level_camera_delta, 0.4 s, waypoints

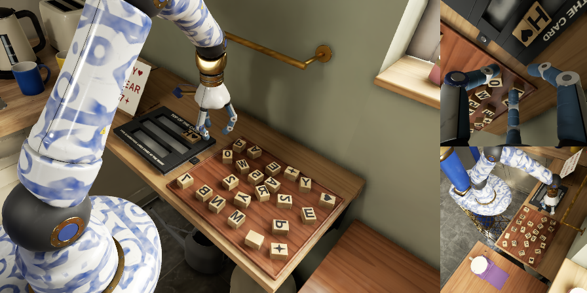R 4 529 690, 5 100 -1, 56 -2 83, 48, tips 0 -32 146, 28 16 146, -28 16 146. Base. Camera 605, 3 65 76, 100 -4 0

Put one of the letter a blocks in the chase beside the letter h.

R541499493513591517500t500500500i500500500m500501500 B500500500
